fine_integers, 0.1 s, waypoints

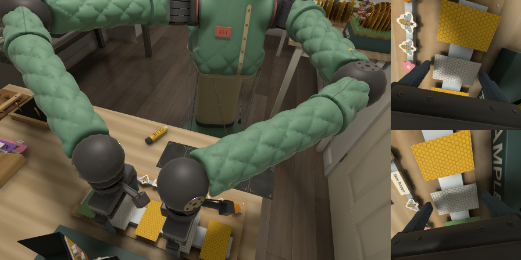R 859 -323 37, 0 0 -100, 96 -29 0, 104. L 905 -169 35, 0 0 -100, 96 -29 1, 104. Camera 1097 -152 585, -68 0 -73, -2 100 3
85919,-32262,3681,25204,18742,8,10400,90526,-16864,3540,25185,18700,40,10355

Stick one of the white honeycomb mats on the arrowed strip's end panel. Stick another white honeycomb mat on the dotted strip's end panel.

85943,-32242,3736,25230,18764,-52,7800,90532,-16912,3586,25258,18760,-67,7755
